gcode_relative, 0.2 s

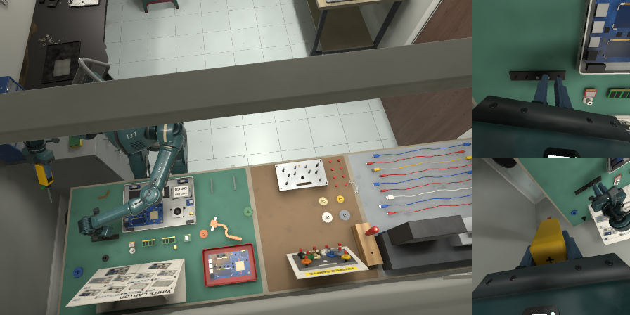R 336 -289 350, 58 -8 -81, 14 99 0, 42. L 517 -70 58, -1 0 -100, -2 100 0, 14. Base. Camera 659 643 1529, -39 -9 -92, -14 99 -3

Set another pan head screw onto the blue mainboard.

T1 G91 G1 X0.0 Y0.0 Z0.0 A0.0 B0.0 C0.0 S32.0
T2 G91 G1 X10.1 Y-2.6 Z-7.1 A0.2 B-0.1 C-0.7 S14.3
